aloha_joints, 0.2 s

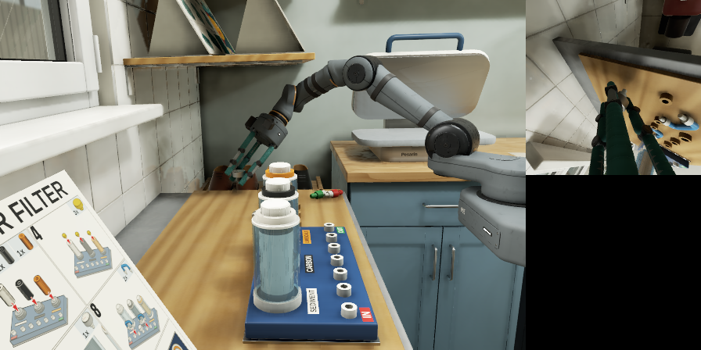R joints 50 -17 48 68 33 68 -30, 717 -247 907, 57 42 -71, -51 -49 -70, 41. Torso joints 643. Base. Camera 540 948 1207, 8 -97 -24, -100 -7 -3
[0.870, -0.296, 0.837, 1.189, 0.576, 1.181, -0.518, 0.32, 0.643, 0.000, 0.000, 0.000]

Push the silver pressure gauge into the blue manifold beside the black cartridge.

[1.013, -0.539, 0.729, 1.498, 0.947, 0.926, -0.752, 0.26, 0.643, 0.000, 0.000, 0.000]
